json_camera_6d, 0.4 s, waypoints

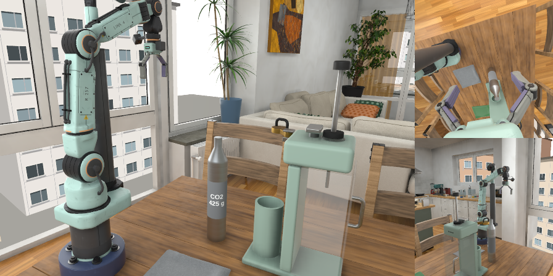R -164 -186 916, -1 97 26, 48 -22 85, 92. Camera 551, 1 -97 -26
{"arm": {"position": [-0.164, -0.186, 0.916], "rotation": [-0.880, -0.131, 0.457, 0.475, -0.225, 0.851], "gripper": 0.092}}

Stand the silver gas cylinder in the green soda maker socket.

{"arm": {"position": [-0.055, -0.100, 0.920], "rotation": [-0.940, 0.168, 0.297, 0.184, -0.482, 0.857], "gripper": 0.092}}
